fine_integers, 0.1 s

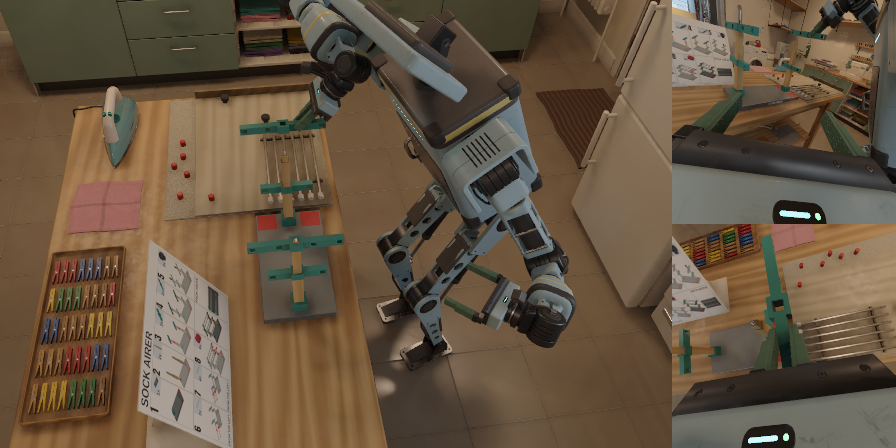R 424 -97 332, 63 -15 -76, -25 -97 -1, 16. L 214 422 186, 56 -83 -1, -83 -56 0, 110. Base. Camera 832 1089 1384, -26 -60 -76, -92 38 2
42368,-9700,33230,28566,-3616,10448,1579,21432,42196,18571,16364,-8728,16284,11000,0,0,0

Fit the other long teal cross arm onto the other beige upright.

43132,-7288,33115,28527,-3591,10451,0,21442,42214,18542,16363,-8726,16283,11000,1,-4,0
